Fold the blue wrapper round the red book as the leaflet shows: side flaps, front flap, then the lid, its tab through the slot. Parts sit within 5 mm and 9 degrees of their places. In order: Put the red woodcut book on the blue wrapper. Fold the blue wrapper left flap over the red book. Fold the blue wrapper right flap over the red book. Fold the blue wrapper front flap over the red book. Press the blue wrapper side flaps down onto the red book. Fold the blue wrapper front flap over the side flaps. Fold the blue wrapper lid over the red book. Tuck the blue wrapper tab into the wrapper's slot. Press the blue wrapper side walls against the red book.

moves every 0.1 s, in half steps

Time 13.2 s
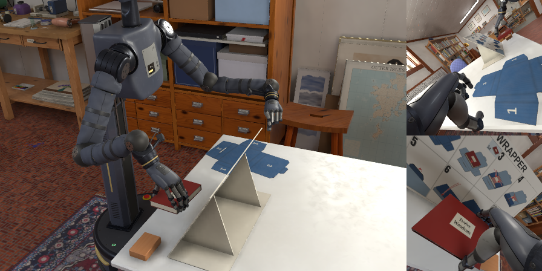C528 R467703530497600496587500451096t515484621i521602625m504601625r488600622l472595607e389690585 L565708654496588453508547588039t515490615i515416616m506456574r490460566l479461560e503683734

R550490586502504499500
R550492586t494522503
R552494585502502499500
R553496586502504499500t495521503i499475503
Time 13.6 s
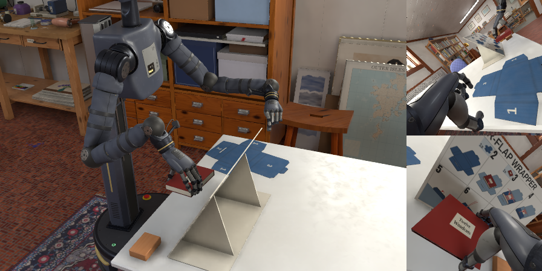C528 R480701551498600496585500448096t514484621i522601625m505601625r488600622l473595607e396694589 L565708654496588453508547588039t515490615i515416616m506456574r490460566l479461560e503683734

R553498586
R552500585503504500500
R552502585
R553504586502502499500t496521503i499474503
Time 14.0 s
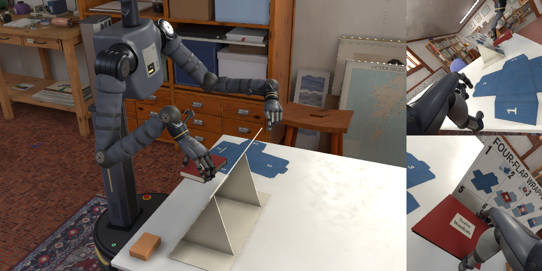C528 R492701570498600497584500445096t514484621i521601625m505601625r488600622l473595607e406698594 L565708654496588453508547588039t515490615i515416616m506456574r490460566l479461560e503683734

R554506585502504499500
R553508584
R553510584500502500500e558504516
R554512585500504500500t497521503m500487501l501497501e557498496
